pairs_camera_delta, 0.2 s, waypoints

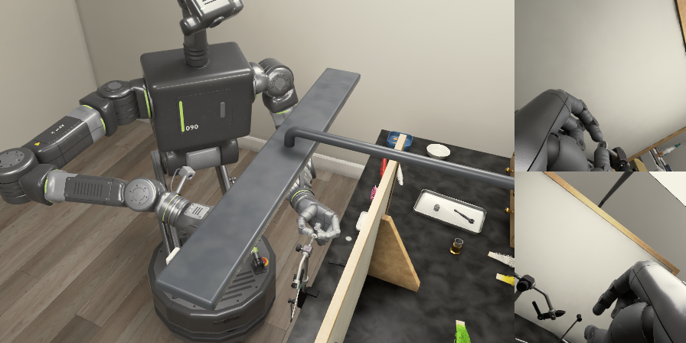R -29 155 852, 60 75 27, 68 -29 -68, 5, tips 15 32 125, 16 61 126, 7 44 75, -10 40 66, -22 39 59. L 126 149 951, -36 51 -78, -93 -22 29, 1, tips 17 -35 106, 19 -58 108, 7 -45 63, -10 -43 56, -22 -42 51. Camera 1597, 0 -79 -61

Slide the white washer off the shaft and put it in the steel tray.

R: position x=+0 y=+0 z=+0 grip=-1 thumb thumb_x=+1 thumb_y=+0 thumb_z=+0 index index_x=+1 index_y=+0 index_z=+0 middle middle_x=+0 middle_y=+0 middle_z=+0 ring ring_x=+0 ring_y=+0 ring_z=+0 little little_x=+0 little_y=+0 little_z=+0 | L: position x=+3 y=-4 z=+4 grip=-1 thumb thumb_x=+0 thumb_y=-3 thumb_z=-1 index index_x=+1 index_y=+4 index_z=-2 middle middle_x=+0 middle_y=+0 middle_z=+1 ring ring_x=+0 ring_y=+0 ring_z=+1 little little_x=+1 little_y=+1 little_z=+1
